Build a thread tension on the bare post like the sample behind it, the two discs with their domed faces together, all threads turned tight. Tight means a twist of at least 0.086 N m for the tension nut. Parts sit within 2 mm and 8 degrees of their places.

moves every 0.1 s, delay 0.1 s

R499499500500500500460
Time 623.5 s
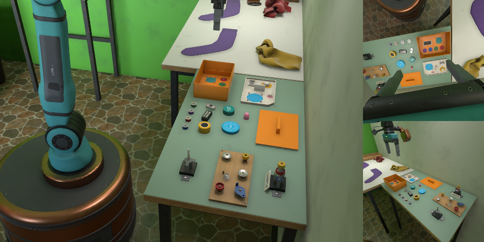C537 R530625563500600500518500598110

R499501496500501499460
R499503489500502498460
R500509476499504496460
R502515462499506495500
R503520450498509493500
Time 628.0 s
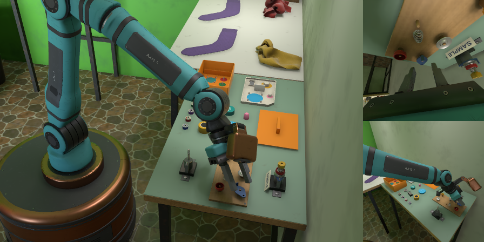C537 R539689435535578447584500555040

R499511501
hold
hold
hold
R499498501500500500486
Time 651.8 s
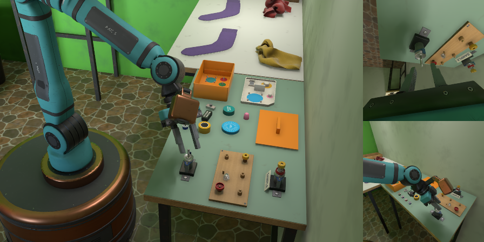C537 R506676460527577443590500543036

R536505462500496500500
R537518460
R533524463500497500500
R530525468500497500500
R522519476
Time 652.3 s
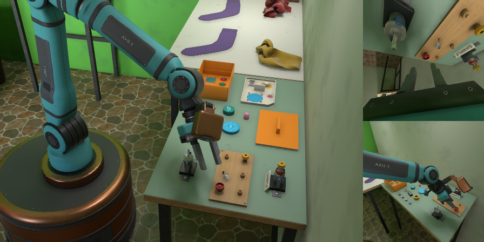C537 R521681444529578445588500547036

R515513484499498499500
R507505492
hold
hold
R500499501
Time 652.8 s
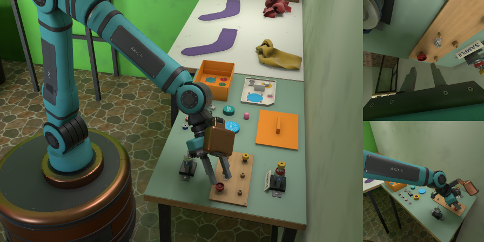C537 R526686438531578445587500550036

hold
hold
hold
R499504501
R499510501
R499515501
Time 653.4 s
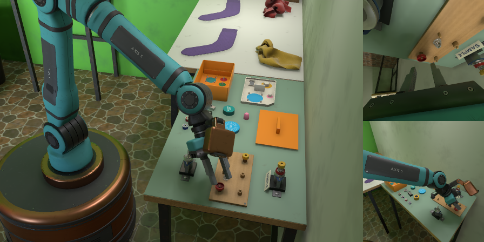C537 R526687438531578445587500550036

R500515501
R499509502
R499504502
hold
hold
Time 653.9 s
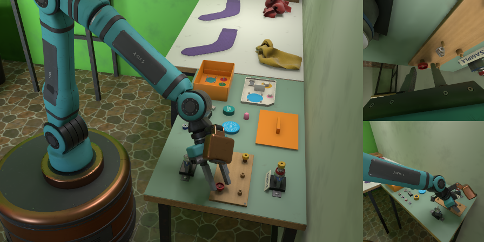C537 R526692438531578445587500550036

R500499501500500500486
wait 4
R499498501500500500497
hold
hold
R499491500
R498483502
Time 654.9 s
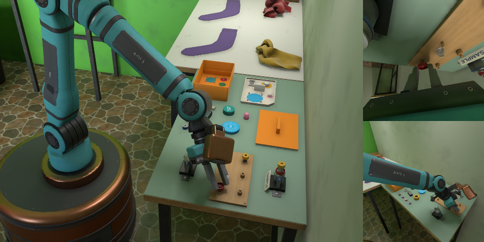C537 R526692438531578445587500550024

R489471511
R479465523
R468461535
R462464541
R459472543
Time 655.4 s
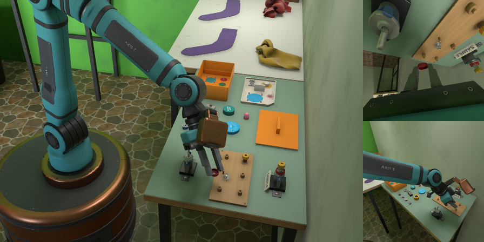C537 R521681444531578445587500550024

R460481542
R469494534
R479502523
R490505511
hold
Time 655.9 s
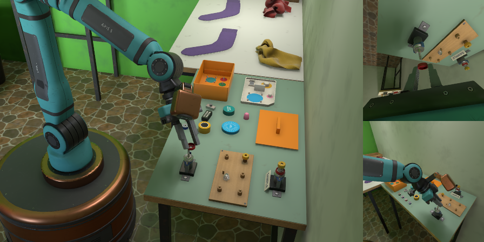C537 R506674460531577445587500550024

hold
hold
R499502501
R499505501
R499508501
R499510500
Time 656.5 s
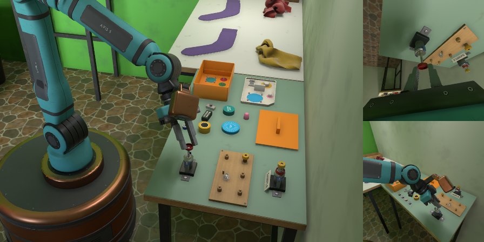C537 R505676461531578445587500550024

R499513500
R499516500
R499515501
R499512501
R499506501
